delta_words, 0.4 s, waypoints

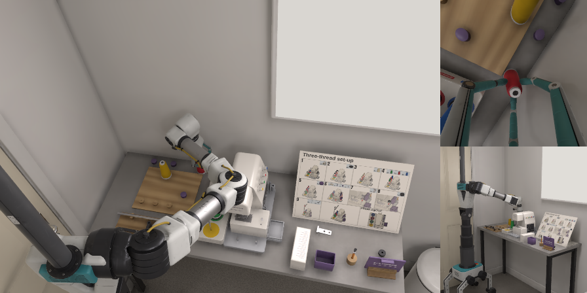R -223 1447 1119, 3 99 14, 23 -15 96, 30, tips 0 -22 199, 18 11 199, -18 10 199. Base. Camera 2281, -7 77 64, 100 9 0

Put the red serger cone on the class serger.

R right 1 up 9 close 16t500511497i485491495m513493495 B500500500
